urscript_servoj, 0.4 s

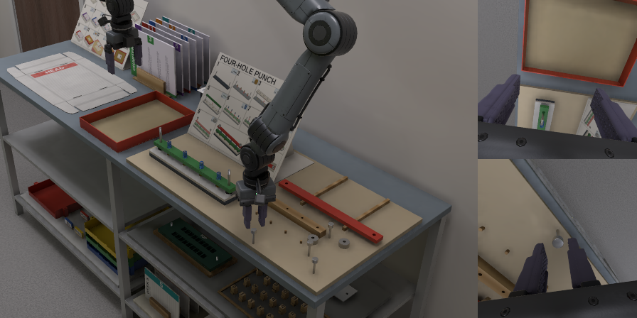R joints 7 69 -117 94 19 -25 28, -52 -438 92, 0 0 -100, -90 44 0, 29. L joints -44 78 -43 139 -4 -57 -5, 40 291 266, 0 0 -100, 100 0 0, 94. Torso joints 734. Base. Camera -1023 -1422 1145, 58 62 -53, 74 -67 2
servoj([0.1298, 1.1988, -2.0391, 1.6365, 0.3368, -0.4294, 0.4879]) # right
rq_move(175) # right
servoj([-0.7673, 1.3669, -0.7548, 2.4210, -0.0658, -0.9940, -0.0943]) # left
rq_move(0) # left
set_torso([0.734])
set_base([0.000, 0.000, 0.0000])

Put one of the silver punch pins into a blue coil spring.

servoj([0.1180, 1.1693, -2.0331, 1.5889, 0.3348, -0.4151, 0.5058]) # right
set_base([0.000, 0.000, 0.0005])
